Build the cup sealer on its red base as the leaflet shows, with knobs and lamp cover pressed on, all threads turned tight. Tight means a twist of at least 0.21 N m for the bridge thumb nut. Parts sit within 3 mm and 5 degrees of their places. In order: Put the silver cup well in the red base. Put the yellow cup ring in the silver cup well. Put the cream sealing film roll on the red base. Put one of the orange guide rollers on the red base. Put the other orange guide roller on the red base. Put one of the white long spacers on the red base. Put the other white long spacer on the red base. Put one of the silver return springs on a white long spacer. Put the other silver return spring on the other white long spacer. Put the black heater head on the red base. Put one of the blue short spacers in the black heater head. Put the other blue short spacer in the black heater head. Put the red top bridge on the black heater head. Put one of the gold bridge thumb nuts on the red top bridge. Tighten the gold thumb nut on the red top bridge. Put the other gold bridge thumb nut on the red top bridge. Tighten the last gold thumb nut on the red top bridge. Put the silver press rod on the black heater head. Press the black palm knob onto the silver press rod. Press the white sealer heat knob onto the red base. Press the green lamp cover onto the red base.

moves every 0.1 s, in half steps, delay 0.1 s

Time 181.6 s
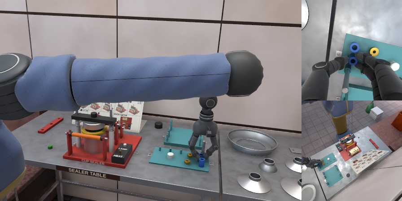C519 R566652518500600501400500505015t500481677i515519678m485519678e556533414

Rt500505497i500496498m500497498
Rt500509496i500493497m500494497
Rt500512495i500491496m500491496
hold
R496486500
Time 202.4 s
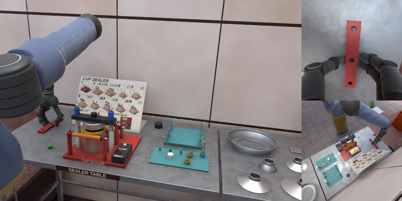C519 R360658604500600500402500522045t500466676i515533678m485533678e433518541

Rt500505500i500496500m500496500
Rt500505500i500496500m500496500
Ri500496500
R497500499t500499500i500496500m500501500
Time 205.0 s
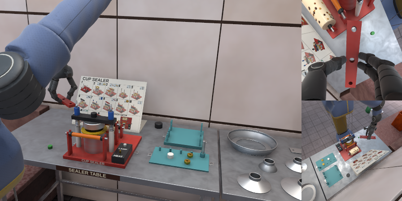C519 R392609576499600502426501432030t500474676i515527678m485527678e465468511

R548458453499464498500
R548458453499464498500
R546458452499466498500e558492454
R548458453500466500500e567504453
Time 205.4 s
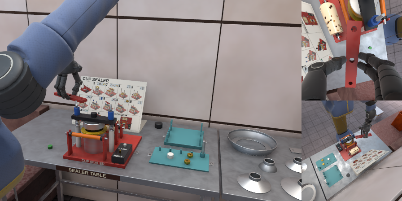C519 R405599565500600501451501413030t500474676i515527678m485527678e481462497

R553458453498464501500
R555454449497468499500
R560452441499476498500
R564456436499486498500e578510429
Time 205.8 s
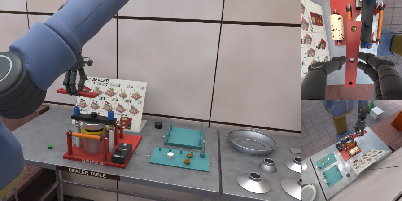C519 R416591555499600501472501404030t500474676i515527678m485527678e491460487

R569462433e584524431
R571484436e572520431
R566510440e562522440
R546528452e546526464
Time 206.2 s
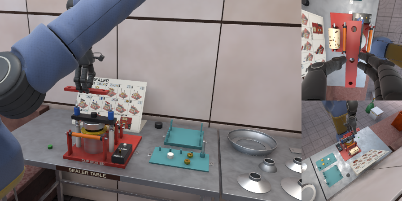C519 R431585541499600501478501402030t500474676i515527678m485527678e508462470

R520532476t500517494m500485495e532532494
R503524493e521534511
hold
R499498498
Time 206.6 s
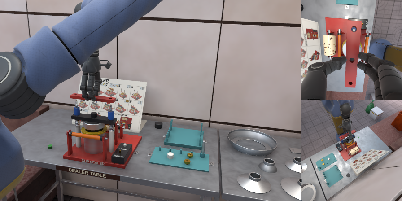C519 R438591535499600501478500402030t500474676i515527678m485527678e515468466

hold
hold
R498498497498500501500
R498502497497500502500
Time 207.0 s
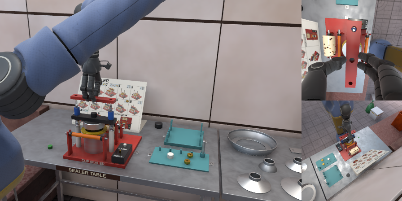C519 R439592535500600500478500402030t500474676i515527678m485527678e516468466

R499510498
R499520498
R498526497
R498526497
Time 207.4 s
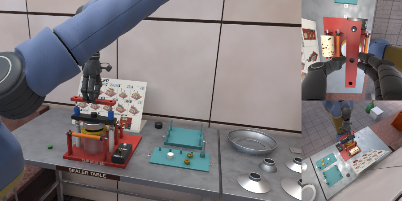C519 R439596535499600499478499402030t500474676i515527678m485527678e517472469

R496522498
R497518499
R497514499
R496512498e511524507
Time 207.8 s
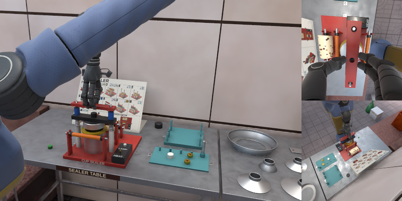C519 R439601535499600499478499402030t500474676i515527678m485527678e517474471

R498506497
hold
hold
hold
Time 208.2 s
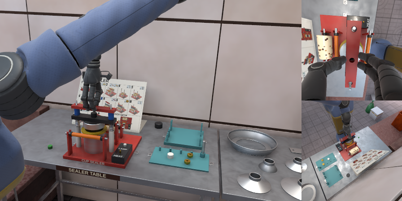C519 R439603535499600499478499402030t500474676i515527677m485527677e518476471

R497498499t500509497i500493498m500492498
Rt500501500i500499500m500499500
Rt500498500i500501500m500501500
R496496498t500497500i500503500m500503500
R496482498t500497500i500504500m500504500
R501464497t500495500i500505500m500505500
R515438498500498500500t500495500
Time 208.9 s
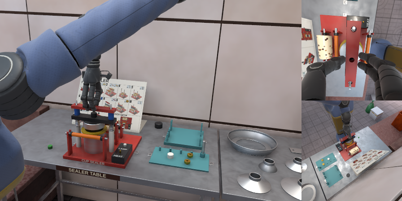C519 R439602535499600499478499402037t500470676i515529678m485530678e518476471

R533424496500496500500e515476448
R562446494500492500500e527488438
R587480492500488500500
R600508494499484498500
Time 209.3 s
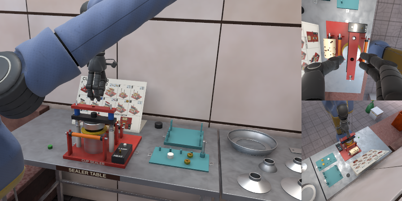C519 R447589534498600499481499402045t500466676i515533678m485533678e522472460

R598522495499484498500e541534453
R593532494501484497500e539536457
R592536492501482497500e539540457
R592538492501482497500e537542460
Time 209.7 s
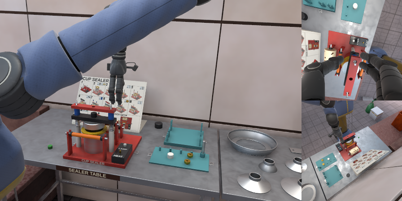C519 R469593533498600499493499400045t500465676i515533678m485533678e532479448

R592538492501484497500e535542462
R593538494501484497500e532540461
R592540492501482497500e529540463
R592540492502482496500e527540464
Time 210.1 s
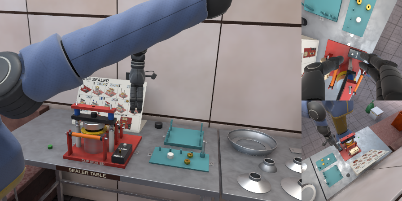C519 R490602532498600499507499400045t500465676i515533678m485533678e539488439

R593540494503484498500
R593540494502484499500e532564468
R592540492501484497500e530566472
R592542492501484497500e520548476
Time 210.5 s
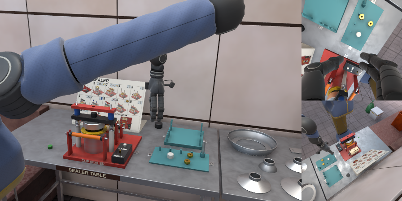C519 R511611531498600500520500402045t500465676i515533678m485533678e546498431

R590542493501482497500e519550478
R587546492501482497500e521558480
R586552493501484497500e515548486
R581558494502484496500e509534492
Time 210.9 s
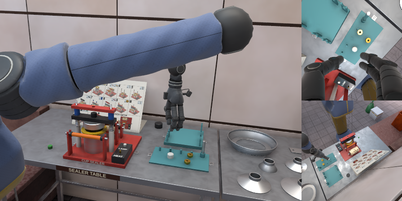C519 R535623529499600499534500406045t500465676i515533678m485533678e551512425

R574564494503484498500
R563574496502486499500
R552580496501490497500
R529564498501494497500
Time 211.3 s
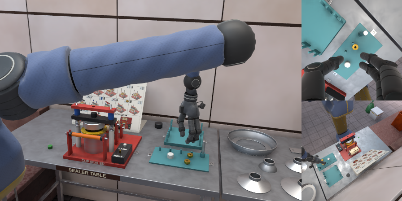C519 R549637528498600500543501410045t500465676i515533678m485533678e552517425

R509540499e507536503
R497516499
hold
R497496499502500499500
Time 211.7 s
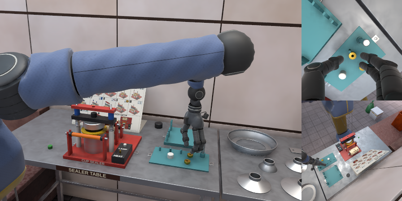C519 R554648528499600500546500411045t500465676i515533678m485533678e553522426

hold
R497498499t500503500i500496500m500496500
R497500499502500499500t500504500m500495500
R498504497i500495500e503520498
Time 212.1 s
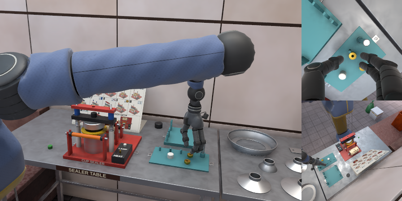C519 R553648528500600500546500411045t500466676i515533678m485533678e553523426

R498512497t500504500i500496500m500496500e503522501
R499520498t500507499i500495499m500495499e501520506
R497522499t500502500i500498500m500498500e503528505
R497522499t500509497i500493498m500493498e504532502
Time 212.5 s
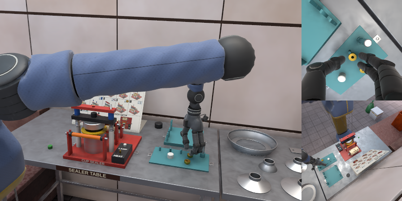C519 R554651528500600501546501411033t500471676i515527678m485527678e553526426

R497520499t500498501i500501501m500501501e503532505
R499512498e502524503
R498504497
hold
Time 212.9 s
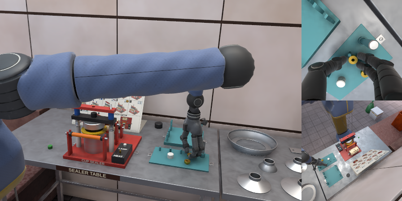C519 R553656528500600501546501411029t500473676i515525678m485525678e554532426

Rm500501500
hold
Rt500504500i500495500m500495500
Rt500505500
Rt500505500i500494500m500495500
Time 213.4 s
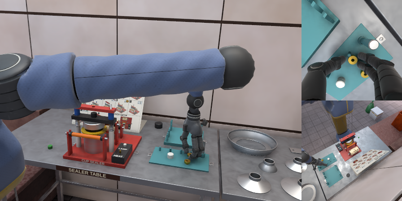C519 R553656528500600501546501411032t500472677i515526678m485526678e554532425

Rt500505500i500494500m500494500
Rt500505500i500495500m500495500
Rt500505500i500494500m500495500
Rt500501500i500498500m500498500
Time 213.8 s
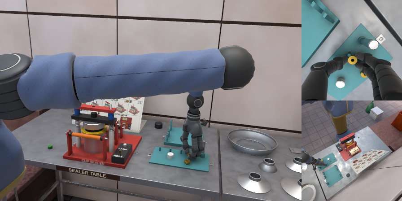C519 R553656528500600501546501411019t500478677i515520678m485520678e554532425

R497498499t500505498i500496498m500496498
Rt500511495i500492496m500492496
Rt500515493i500489495m500489495
R499494498t500514494
R496480498
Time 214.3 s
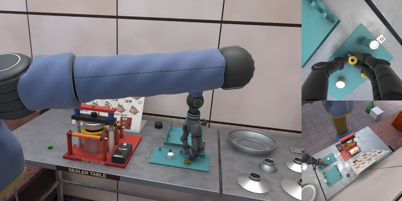C519 R553656528500600501546501411015t500481676i515518678m485518677e554532425

R490464499499498498500i500489496
R469442500499490498500
R449424501500480500500
R436424500500472500500
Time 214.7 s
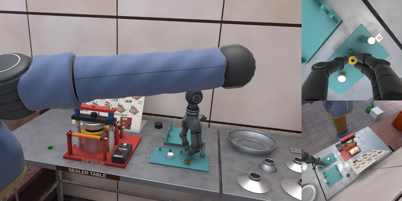C519 R551649528501600501549500413014t500481676i515518678m485518677e554530424

R430432501500468500500e496476505
R428436503500466500500e495474510
R426438502498466501500e493474516
R425442500498466501500
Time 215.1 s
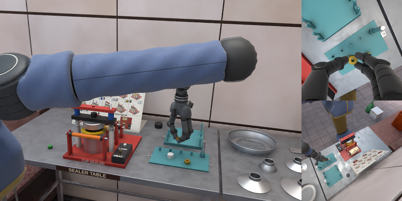C519 R536634528501600502568501426014t500481676i515517678m485518677e554525423

R423444501498464501500
R421446502498464501500
R421446502498466501500
R422446500498466501500e488466526
